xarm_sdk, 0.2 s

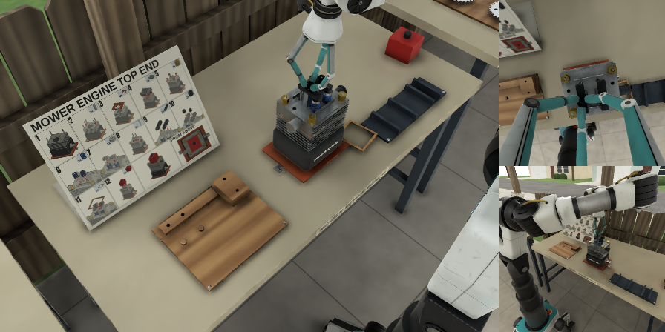R 511 -271 256, 7 2 -100, -73 -68 -6, 11, tips 0 -12 199, 10 6 199, -10 6 199. Base. Camera 66 477 1024, 40 -47 -79, -76 -65 0
arm.set_servo_cartesian([511.4, -270.6, 256.5, -176.3, -2.1, -47.3])
arm.set_gripper_position(54)
arm.move_thumb(0.0, -12.1, 198.9)
arm.move_index(10.4, 5.9, 198.7)
arm.move_middle(-10.4, 5.8, 198.9)
base.move(0.0, 0.0, 0.0)

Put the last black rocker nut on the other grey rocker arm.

arm.set_servo_cartesian([511.5, -270.7, 253.7, -178.5, -0.1, -70.8])
arm.set_gripper_position(0)
arm.move_thumb(0.0, -3.6, 195.6)
arm.move_index(-3.4, -1.8, 192.9)
arm.move_middle(2.0, -0.6, 194.0)
base.move(0.1, 0.0, 0.0)
